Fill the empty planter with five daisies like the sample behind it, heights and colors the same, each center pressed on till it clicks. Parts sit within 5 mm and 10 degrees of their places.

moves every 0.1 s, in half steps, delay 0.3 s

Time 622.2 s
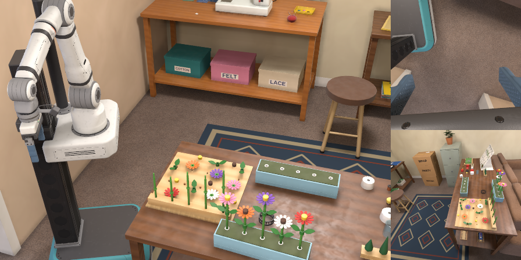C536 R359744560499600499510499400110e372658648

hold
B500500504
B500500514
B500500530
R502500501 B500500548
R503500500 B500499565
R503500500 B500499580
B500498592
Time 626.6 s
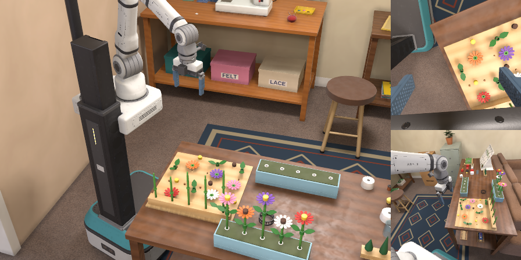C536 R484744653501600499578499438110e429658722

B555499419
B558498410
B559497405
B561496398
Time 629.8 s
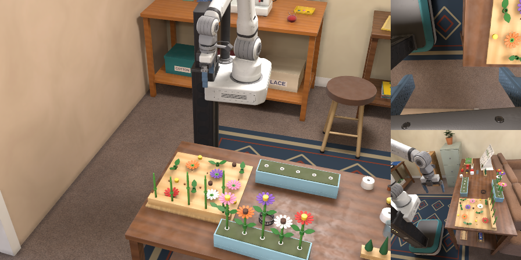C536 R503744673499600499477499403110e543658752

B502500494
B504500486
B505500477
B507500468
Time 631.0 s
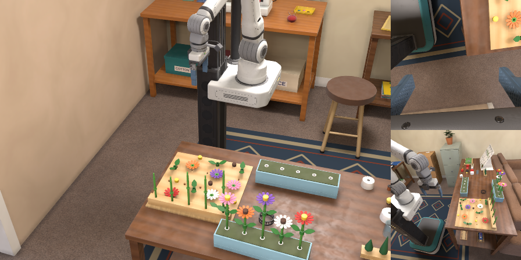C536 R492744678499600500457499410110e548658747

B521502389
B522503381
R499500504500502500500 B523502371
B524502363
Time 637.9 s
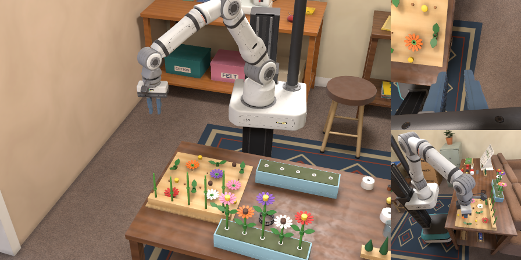C536 R451757629501600500401501512021e520671682

R502536398
R502536398497496500500
R502538398
R501538397500498500500
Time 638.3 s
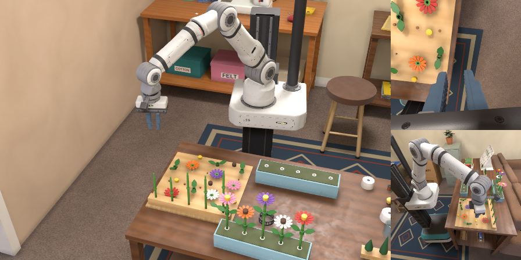C536 R451764609500600501401500511021e515680670

R501538400500498500500
R501540407
R502540421499498502500
R501538446
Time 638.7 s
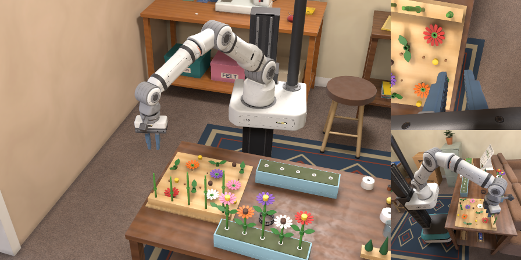C536 R451771588500600501400500509021e510694655

R500530467500498500500
R500520487
R498512496
R498508499
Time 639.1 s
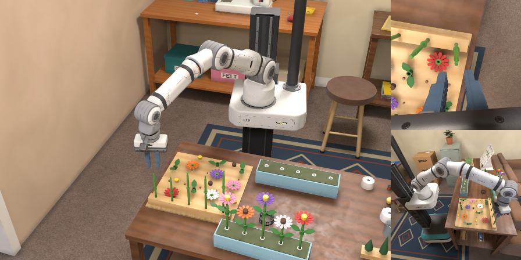C536 R451779575500600501400500507021e508706646

R500502500
hold
hold
hold
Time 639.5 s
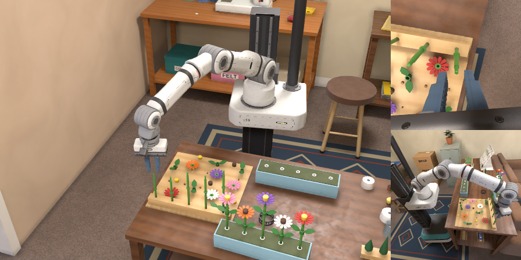C536 R451781574500600501400500507021e508708645

hold
R497522500
R497544500
R497562500
R500562500
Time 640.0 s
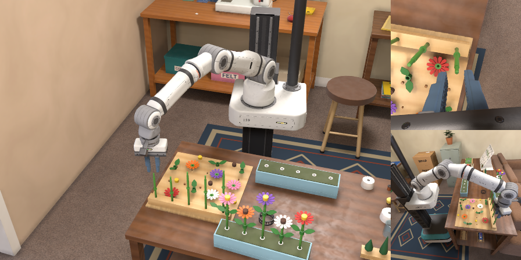C536 R451782574500600501400500507021e508708645

R500548500
R500528500
hold
hold
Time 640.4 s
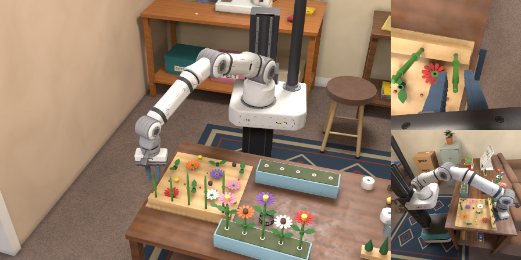C536 R450794574500600501400500507021e506712644

R500500500
R500500500498500499485
hold
R499500502
hold
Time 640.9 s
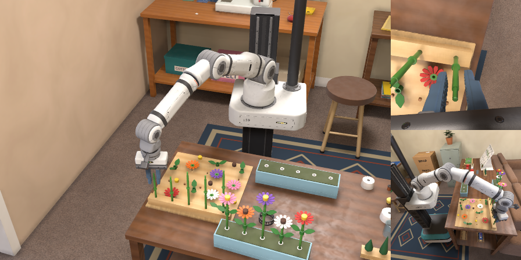C536 R450795574500600501400500507021e506712644

hold
hold
R500502500502500501497
hold
R500502500500500500500
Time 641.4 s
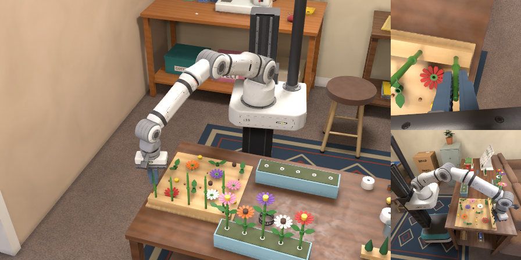C536 R450795574501600500400501507007e506712644

hold
hold
hold
hold
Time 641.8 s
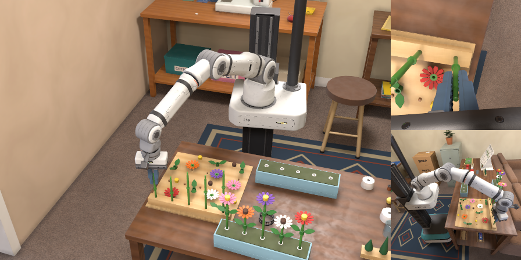C536 R450795574500600500400500507007e506712644

R500480500
R500458500
R502436501
R506424502
R523412503500494500500
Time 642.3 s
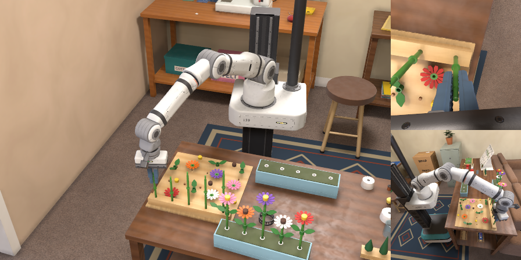C536 R450791574500600500400500507007e507711644

R544410506500488500500
R571426509500482500500
R591448512500478500500
R605472515500474500500
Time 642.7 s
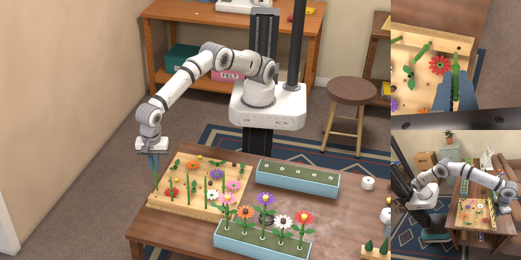C536 R455774575500600500400500503007e511702647

R609486515500474500500
R609496515501474498500
R609500515501474498500
R610502514500474500500
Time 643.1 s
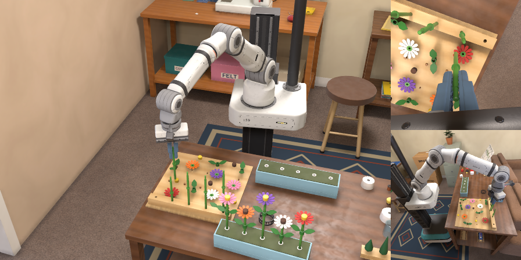C536 R478767578500600500401500484007e524687653

R612502515500474500500
R611500517500474500500
R609500515501476498500
R609500515501476498500
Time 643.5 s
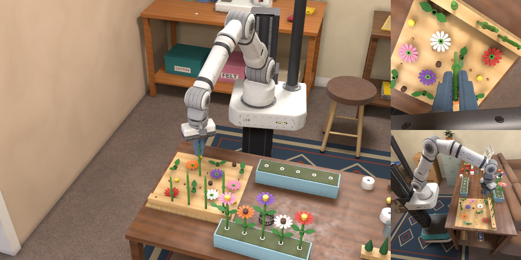C536 R498767580499600500405499468007e536677659

R610502514501474498500
R611502517500474500500
R611502517498474499500
R611502517500474497500
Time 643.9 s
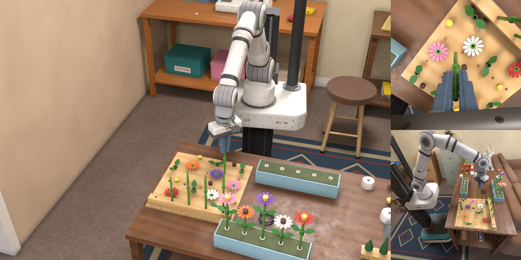C536 R521768583500600500413500451007e547671664

R610500514501474498500
R610500514500474500500
R609502515500474500500
R609502518501474498500
